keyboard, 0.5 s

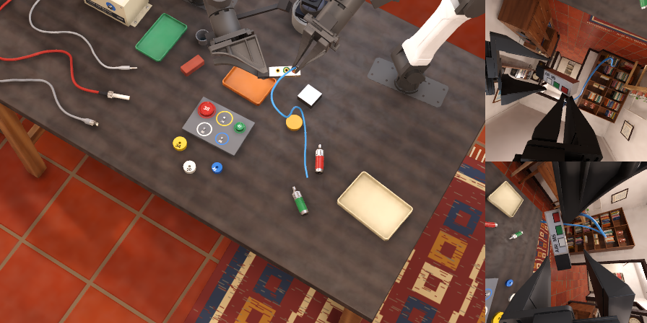R 27 1467 864, 32 29 -90, -3 -95 -32, 60. L 95 1451 863, -62 33 -71, 78 21 -59, 8. Camera 1799, -1 91 41, 100 1 0

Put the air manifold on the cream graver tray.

R> a8 r5 w22 e1 L> x8
